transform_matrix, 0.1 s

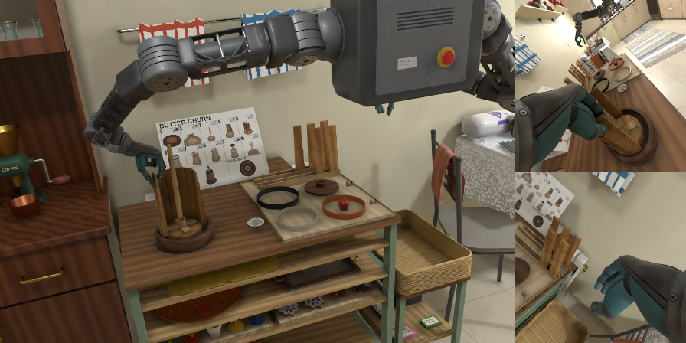R 459 -260 272, 0 0 -100, 98 18 0, 24, tips 15 28 124, 24 66 125, 6 66 126, -10 41 66. L 328 624 229, 4 -8 -100, -21 97 -9, 3, tips 15 -38 124, 23 -56 125, 6 -56 125, -10 -43 56. Base. Camera -975 679 749, 89 -26 -38, -31 -95 -8
right matrix: -0.177 0.984 -0.004 0.459 0.984 0.177 0.003 -0.260 0.004 -0.003 -1.000 0.272; gripper: 0.024; thumb: 0.015 0.028 0.124; index: 0.024 0.066 0.125; middle: 0.006 0.066 0.126; ring: -0.010 0.041 0.066
left matrix: -0.976 -0.212 0.044 0.328 -0.215 0.973 -0.082 0.624 -0.025 -0.089 -0.996 0.229; gripper: 0.003; thumb: 0.015 -0.038 0.124; index: 0.023 -0.056 0.125; middle: 0.006 -0.056 0.125; ring: -0.010 -0.043 0.056
base: 0.000 0.000 0.000

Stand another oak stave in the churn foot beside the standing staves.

left matrix: -0.977 -0.207 0.044 0.329 -0.210 0.975 -0.076 0.623 -0.027 -0.084 -0.996 0.223; gripper: 0.000; thumb: 0.015 -0.055 0.118; index: 0.022 -0.047 0.121; middle: 0.006 -0.047 0.120
